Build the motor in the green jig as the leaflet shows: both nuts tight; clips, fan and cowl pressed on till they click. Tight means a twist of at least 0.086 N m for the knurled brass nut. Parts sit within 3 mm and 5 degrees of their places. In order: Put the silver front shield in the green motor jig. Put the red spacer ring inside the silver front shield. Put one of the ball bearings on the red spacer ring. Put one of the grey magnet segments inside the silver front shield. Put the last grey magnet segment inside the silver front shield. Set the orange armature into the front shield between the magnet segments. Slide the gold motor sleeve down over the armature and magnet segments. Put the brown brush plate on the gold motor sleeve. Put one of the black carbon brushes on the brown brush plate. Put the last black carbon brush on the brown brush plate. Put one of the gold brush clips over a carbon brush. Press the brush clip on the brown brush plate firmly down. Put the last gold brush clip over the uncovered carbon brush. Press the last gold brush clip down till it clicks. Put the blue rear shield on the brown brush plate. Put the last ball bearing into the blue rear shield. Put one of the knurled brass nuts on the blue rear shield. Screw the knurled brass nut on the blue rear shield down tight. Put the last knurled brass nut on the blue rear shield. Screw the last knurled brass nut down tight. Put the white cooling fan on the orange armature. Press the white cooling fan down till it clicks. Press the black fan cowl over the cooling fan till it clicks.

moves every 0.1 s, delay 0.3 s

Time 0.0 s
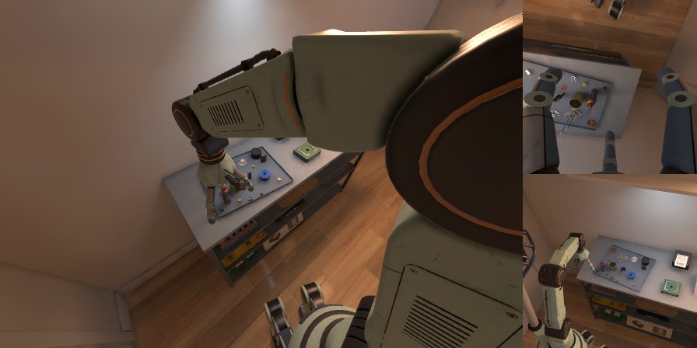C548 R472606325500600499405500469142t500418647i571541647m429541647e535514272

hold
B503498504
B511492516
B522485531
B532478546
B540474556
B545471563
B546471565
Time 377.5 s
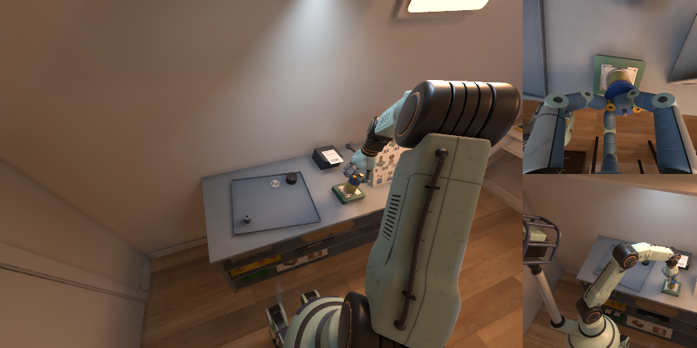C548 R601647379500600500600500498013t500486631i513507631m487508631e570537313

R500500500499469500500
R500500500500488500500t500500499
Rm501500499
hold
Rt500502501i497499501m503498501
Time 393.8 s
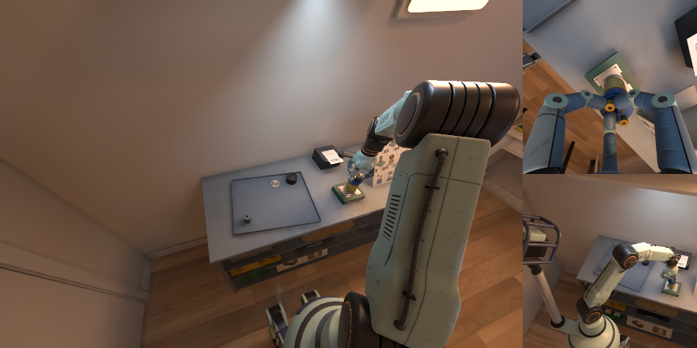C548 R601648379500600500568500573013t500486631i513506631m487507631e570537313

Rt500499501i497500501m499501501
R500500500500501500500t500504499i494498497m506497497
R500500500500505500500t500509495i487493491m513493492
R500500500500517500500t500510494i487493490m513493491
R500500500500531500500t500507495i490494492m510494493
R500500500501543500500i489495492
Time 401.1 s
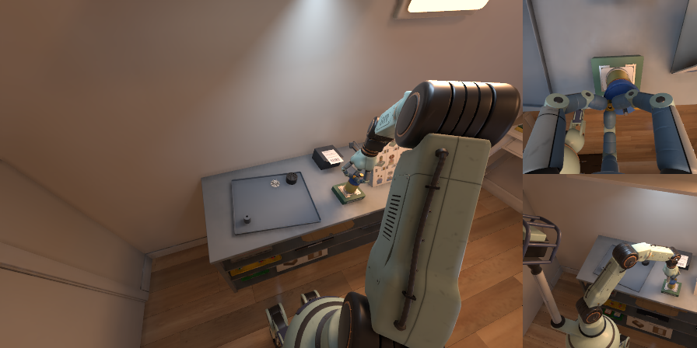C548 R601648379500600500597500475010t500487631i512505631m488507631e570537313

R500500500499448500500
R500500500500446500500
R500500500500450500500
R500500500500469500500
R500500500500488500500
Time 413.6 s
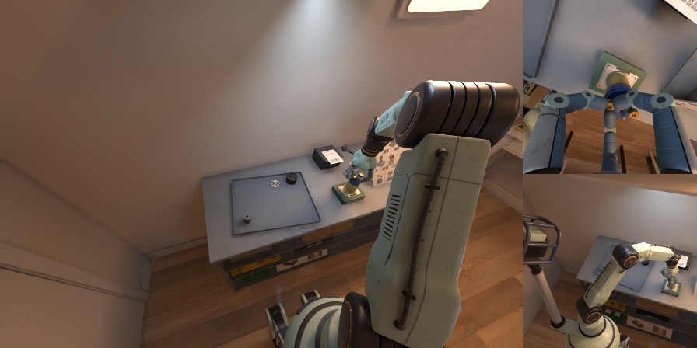C548 R601648379500600500599500512009t500488631i511506631m489506631e570537313

Rt500508495i488494492
Ri489494492m510493492
Rt500506496i491496494m508495494
R500501500500498500500t500502499i497498498m503498498
R500501500500495500500t500499500i501500500m499500500
R500501500500483500500i501501500m499501500
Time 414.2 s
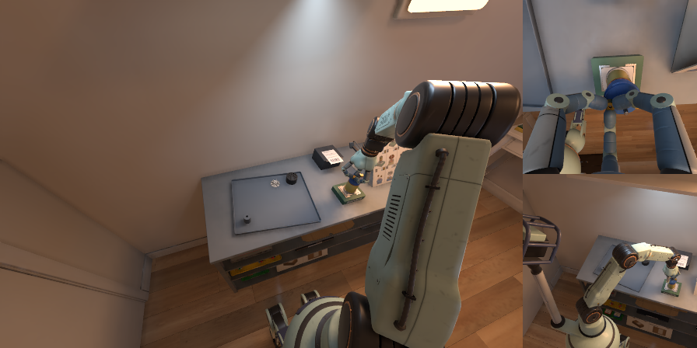C548 R601648379500600500596500474009t500488631i512506631m489506631e570537313

R500501500500469500500t500499500
R500500500499456500500
R500500500499448500500
R500500500500446500500i500499500
R500500500500449500500
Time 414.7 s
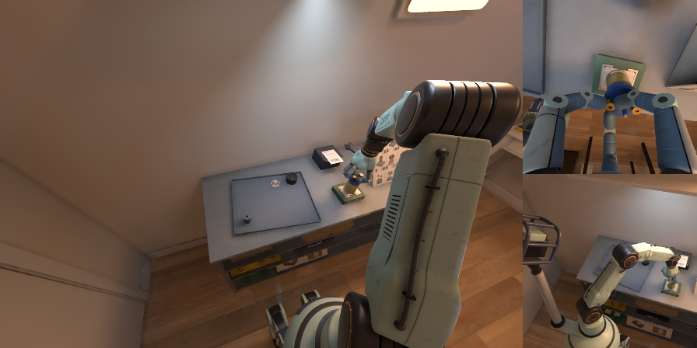C548 R601648379500600500600500507013t500486631i513507631m487507631e570537313

R500500500500468500500
R500500500500489500500
hold
hold
hold
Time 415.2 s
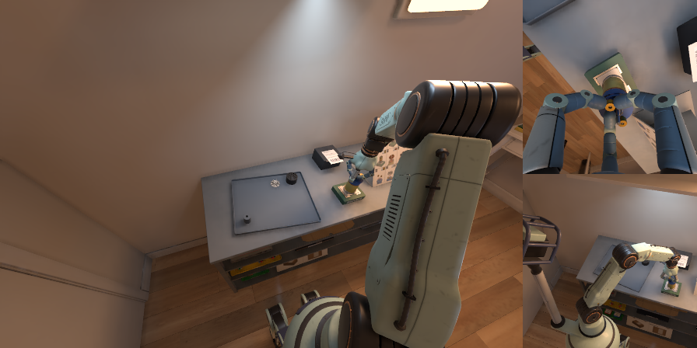C548 R601648379500600500566500575013t500486631i513507631m487507631e570536313

Rt500501500i498499499m502499499
R500500501500504500500t500506497i491495495m509495495
R500500501500517500500t500507496i490495494m510495494
R500500500500531500500t500507496i491495494m509495494
R500500500500543500500i490495493m510494493
R500500500500552500500t500508495i489495492m511494492
R500501500500554500500t500509494i488494491m512493491
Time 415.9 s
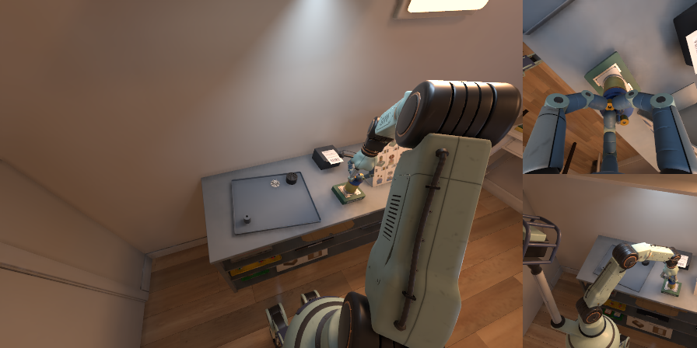C548 R601648379500600500578500563010t500487631i512506631m489506631e570537313

R500501500501550500500i487494490m513493490
R500500500501531500500i488494491m512493491
R500500500500511500500t500508494m511493491
hold
Rt500507495i489495492m511494492
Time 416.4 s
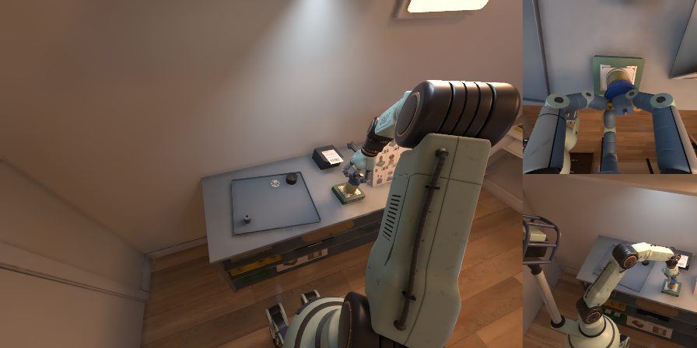C548 R601648379501600500598500478009t500488631i512506631m489506631e570537313

Rt500506496i491496494m508495494
R500500500500499500500t500502499i497499498m503498498
R500500500500495500500t500499500i501500500m499500500
R500501500500483500500t500498500i501501500m499501500
R500501500500469500500t500499500
R500500500499456500500
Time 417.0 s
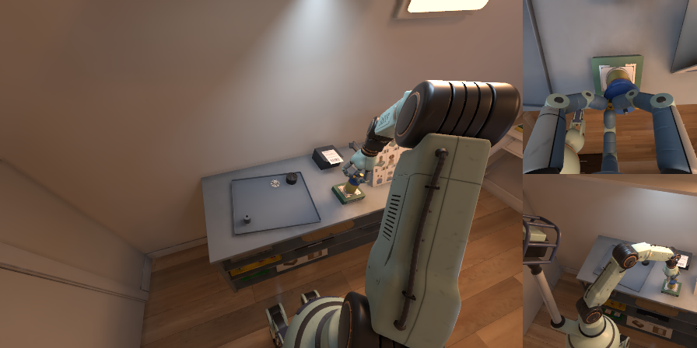C548 R601648379501600500597499475010t500488631i512506631m489506631e570537313

R500500500499448500500
R500500500500447500500i500499500
R500500500500451500500
R500500500500468500500
hold
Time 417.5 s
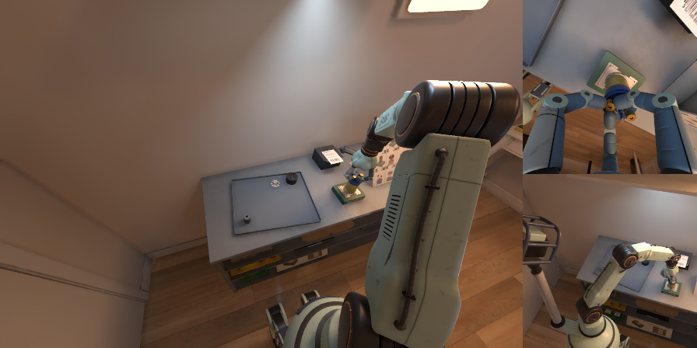C548 R601648379501600500589500546013t500486631i513507631m487507631e570537313

hold
R500500500499500500500
hold
hold
R500500500500501500500t500502501i497499501m503499501
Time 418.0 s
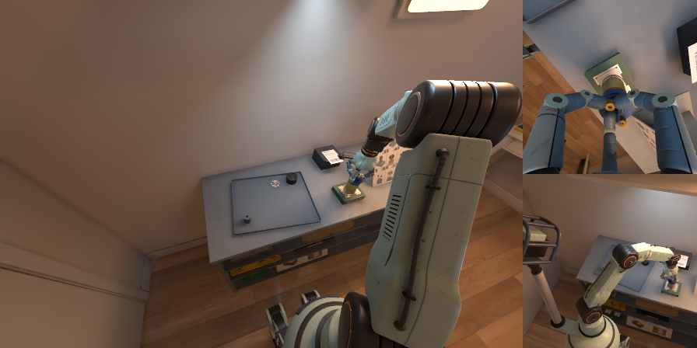C548 R601648379500600500566500575013t500486631i513506631m487507631e570536313

R500500500500504500500t500504498i494498497m505497497
R500501500500517500500t500507495i489495492m510494493
R500501500501531500500t500508494i488494491m511494491
R500500500501544500500i489494492
R500500500500552500500t500508495i488494491m511494492
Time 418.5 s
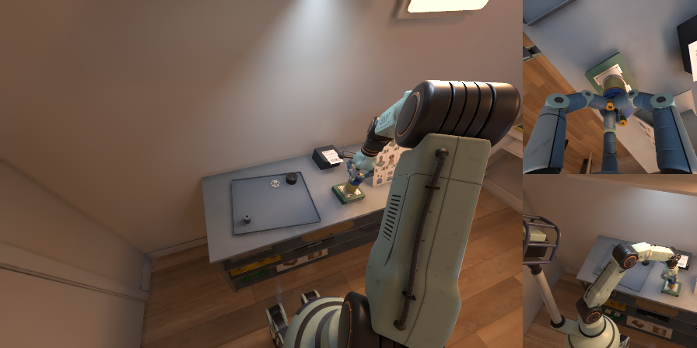C548 R601648379500600500570500572010t500487631i512506631m488506631e570537313

R500500500500554501500i487493490m512493491
R500500500501549500500
R500500500500531500500i488494491
R500500500500512500500m511494492
Rt500507495
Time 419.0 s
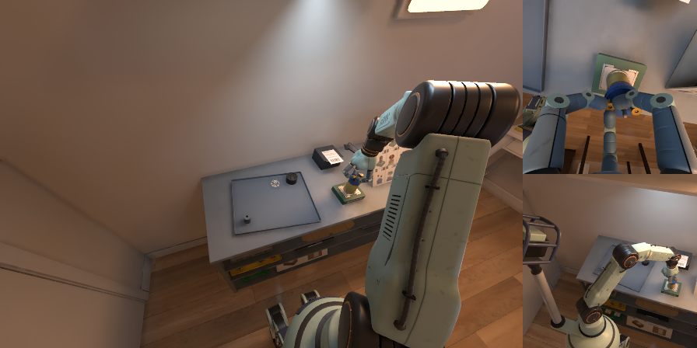C548 R601648379500600500600500493009t500488631i512506631m489506631e570537313

Ri489494491m510494492
Rt500505497i492496494m508495495
R500500500500499500500t500502499i497498498m503498498
R500500500500496500500t500499500i501501500m499501500
R500501500500483500500t500498500
R500501500500469500500t500499500
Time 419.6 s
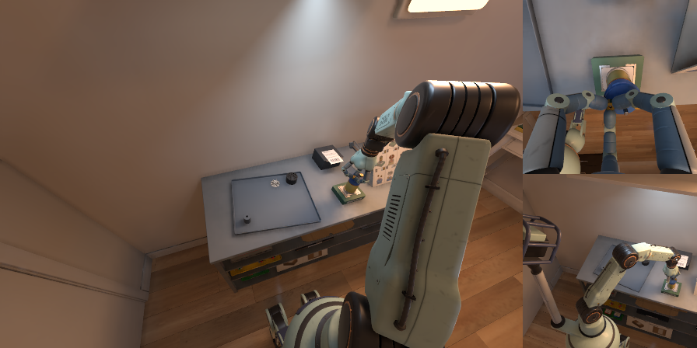C548 R601648379500600500597500474009t500488631i512506631m489506631e570537313

R500500500500457500500
R500500500500449500500
R500500500499446500500
R500500500499450500500
R500500500500469500500
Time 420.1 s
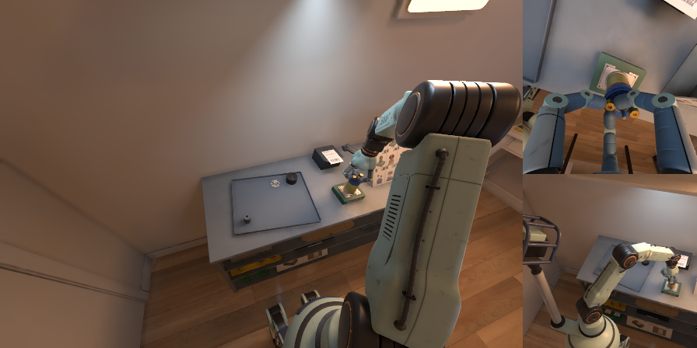C548 R601648379500600500596500527013t500486631i513507631m487507631e570537313

R500500500500488500500
hold
hold
R500500501500502500500t500502501i498499501m498501501
R500500500500505500500t500503499i496498498m504498498
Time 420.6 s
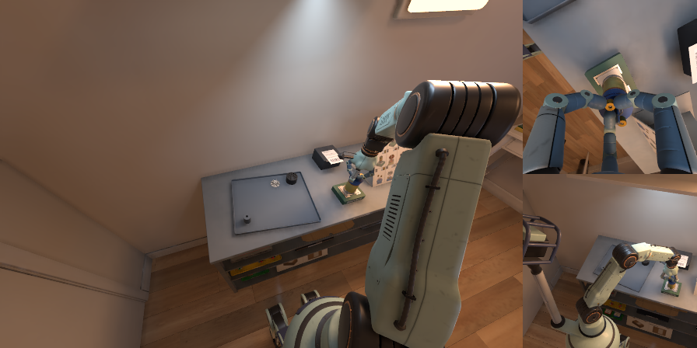C548 R601648379500600500565500576013t500486631i513507631m487507631e570537313

R500500500500517500500t500506497i492496495m508496495
R500501500500531500500
R500501500500543500500t500505497i493496495m508496496
R500501500501551500500t500505496i492496494m508495495
R500501500501554500500t500506496i490495493m509494494
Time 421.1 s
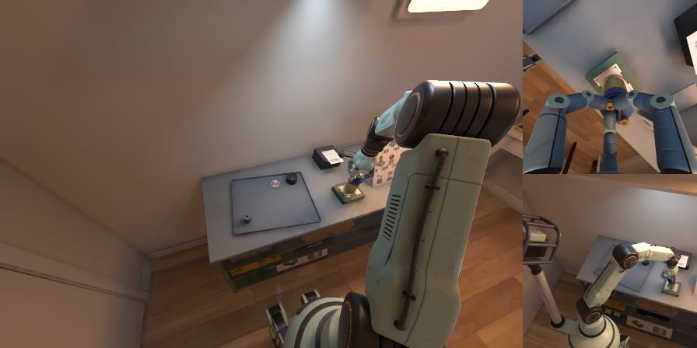C548 R601648379500600500578500562010t500488631i511506631m488507630e570537313

R500501500500550500500t500507495i489495492m510494493
R500500500500532500500m511493492
Rt500508494i488495491
hold
Rt500508495i488495492m510493493
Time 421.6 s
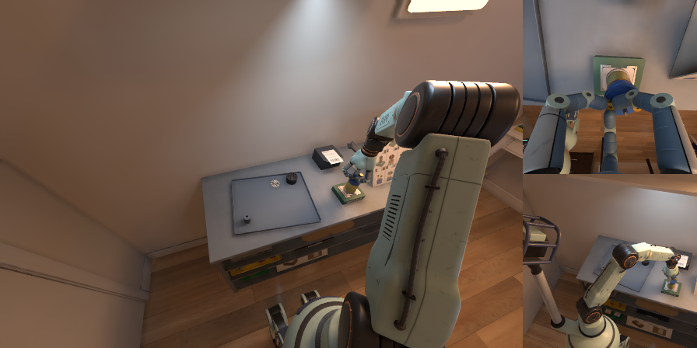C548 R601648379500600500598500478009t500488631i512506631m489507630e570537313

Rt500506496i491496494m508495495
R500500500500499500500t500502498i497499498m503498498
R500501500500496500500t500499500i501500500m499500500
R500501500500483500500t500498500i501501500m499501500
R500501500500469500500t500499500
R500500500500456500500
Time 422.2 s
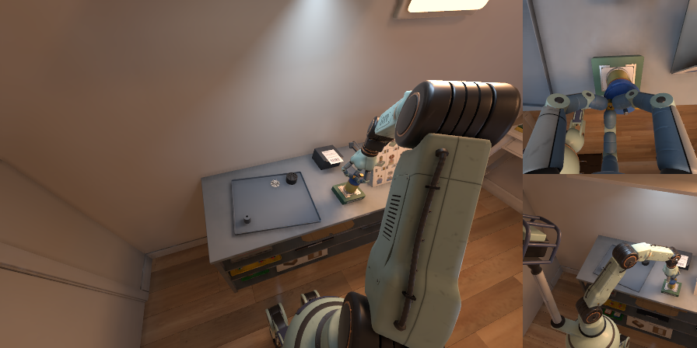C548 R601648379500600500597500476010t500488631i512506631m489507631e570537313

R500500500499448500500
R500500500499446500500
R500500500500450500500
R500500500500470500500
R500500500500489500500
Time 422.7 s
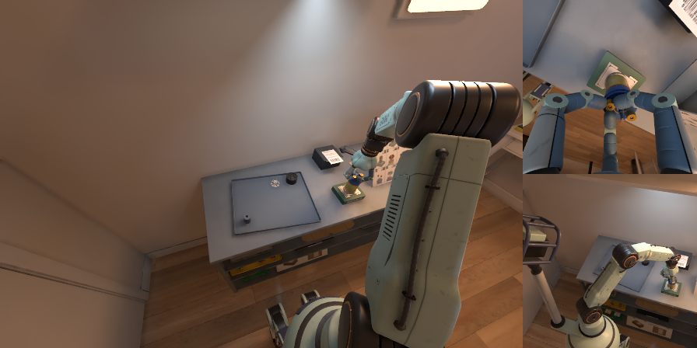C548 R601648379500600500589500546013t500486631i513507631m487508631e570537313

R500500501500498500500
hold
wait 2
R500500500500501500500i499500500m501500500
R500500500500504500500t500504498i494497496m506497497
R500500500500517500500t500506497i492496495m508496495
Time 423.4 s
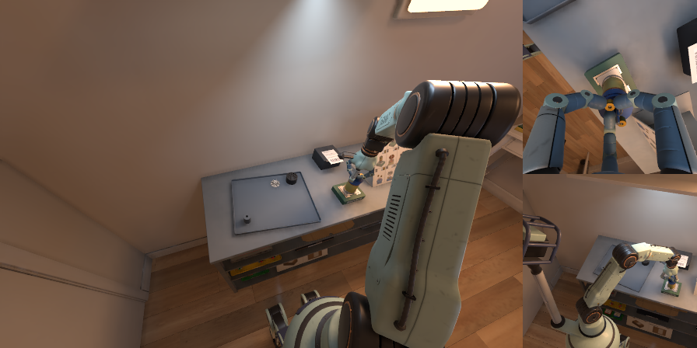C548 R601648379500600500566500575013t500486631i513507631m487507631e570537313

R500501500500531500500t500506497i492496495m508496495
R500501500500544500500t500506496i491495494m508495494
R500500500500552500500t500507495i490495493m510494493
R500500500500553500500t500508495i489494492m511493492
R500500500501550500500t500509494i487493491m512492491
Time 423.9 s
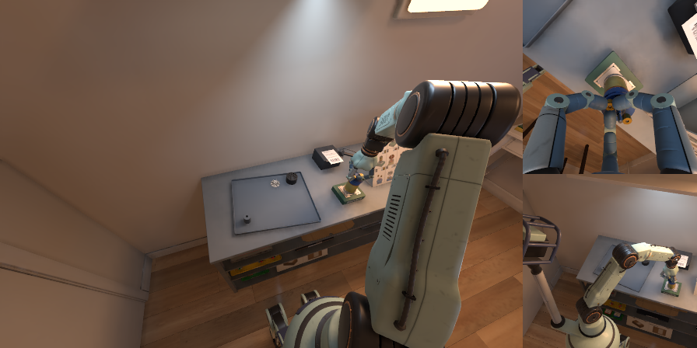C548 R601648379500600500587500550010t500488631i511506630m489507630e570537313

R500500500501531500500t500510494i486493490m513492490
R500501500500511500500t500509494i487493490m512492490
Rt500508495i489494492m510493492
Rt500506496i492496494m508495494
Rt500504497i493497496m506496496
